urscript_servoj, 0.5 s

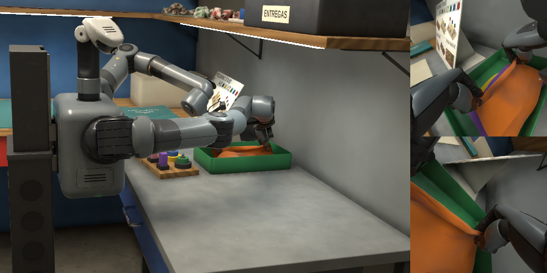R joints 91 11 -69 52 85 -46 -25, 712 188 58, 35 2 -94, 22 97 10, 0, tips 13 39 122, 24 50 125, 6 58 121, -14 43 56. L joints 112 78 -105 119 -108 77 -42, 536 192 57, 32 -25 -91, -43 -90 9, 0, tips 12 -45 121, 24 -52 126, 6 -61 121, -14 -43 56. Torso joints 460. Base. Camera -148 -1466 549, 34 91 -24, 94 -34 5
servoj([1.5826, 0.1971, -1.2009, 0.8992, 1.4750, -0.8002, -0.4297]) # right
rq_move(255) # right
set_thumb([0.013, 0.039, 0.122]) # right
set_index([0.024, 0.050, 0.125]) # right
set_middle([0.006, 0.058, 0.121]) # right
set_ring([-0.014, 0.043, 0.056]) # right
servoj([1.9548, 1.3653, -1.8262, 2.0716, -1.8886, 1.3487, -0.7341]) # left
rq_move(255) # left
set_thumb([0.012, -0.045, 0.121]) # left
set_index([0.024, -0.052, 0.126]) # left
set_middle([0.006, -0.061, 0.121]) # left
set_ring([-0.014, -0.043, 0.056]) # left
set_torso([0.460])
set_base([0.000, 0.000, 0.0000])

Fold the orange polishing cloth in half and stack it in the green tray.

servoj([1.5877, 0.1637, -1.2023, 0.8540, 1.4780, -0.8015, -0.4454]) # right
set_thumb([0.020, 0.065, 0.110]) # right
set_index([0.022, 0.031, 0.116]) # right
set_middle([0.006, 0.055, 0.120]) # right
set_ring([-0.013, 0.042, 0.056]) # right
servoj([1.9403, 1.3828, -1.8294, 2.0681, -1.8842, 1.3269, -0.7479]) # left
set_thumb([0.021, -0.070, 0.109]) # left
set_index([0.022, -0.031, 0.116]) # left
set_middle([0.006, -0.058, 0.120]) # left
set_ring([-0.013, -0.042, 0.057]) # left
set_base([0.000, 0.000, 0.0001])
